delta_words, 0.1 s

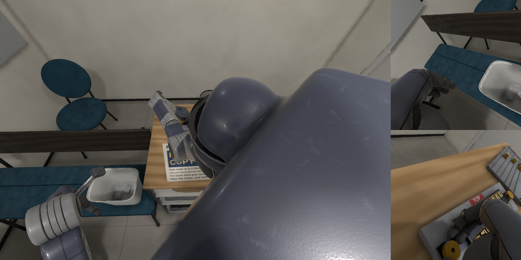R -79 732 599, -1 100 0, 92 1 39, 26, tips 14 25 124, 24 65 125, 6 65 125, -10 43 56, -22 42 51. L -351 542 107, 0 100 0, 88 0 -47, 96, tips 15 12 123, 21 -106 124, 4 -106 125, -13 -107 122, -28 -104 102. Base. Head -62 54. Camera 771, 0 81 59, 100 0 0

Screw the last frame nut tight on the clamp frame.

R near 2 ccw 24 open 7t500497500i500506500m500506500r500499502l501499501 L right 0 B500500500 E501500
